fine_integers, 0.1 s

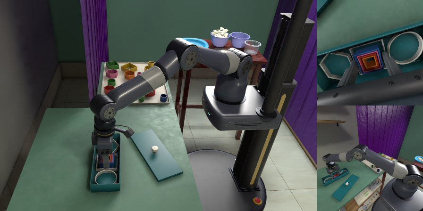R 631 343 30, 0 0 -100, 2 100 0, 57. Base. Camera 581 1075 754, -14 -82 -56, -99 13 6
63106,34315,2975,317,31395,-57,5691,0,0,0

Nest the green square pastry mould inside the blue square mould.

63139,34311,3188,312,31372,-51,6394,5,-20,0
